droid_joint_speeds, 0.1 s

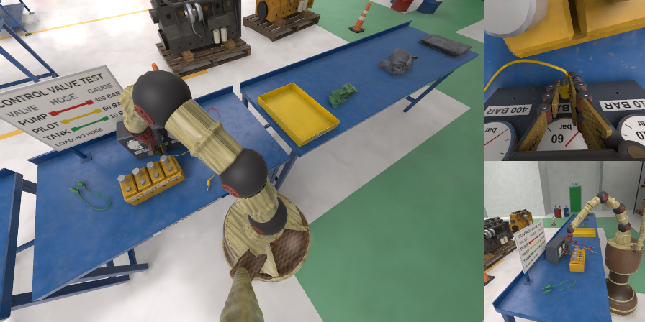R joints -9 25 23 87 -13 35 46, 688 70 62, 19 -10 -98, 45 89 0, 14. Torso joints 198. Base. Camera 19 145 823, 34 -37 -87, -74 -67 0

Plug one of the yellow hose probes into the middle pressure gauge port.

[0.00, 0.00, 0.00, 0.00, 0.00, 0.00, 0.00, 0.77, 0.000, 0.000, 0.000, 0.00]
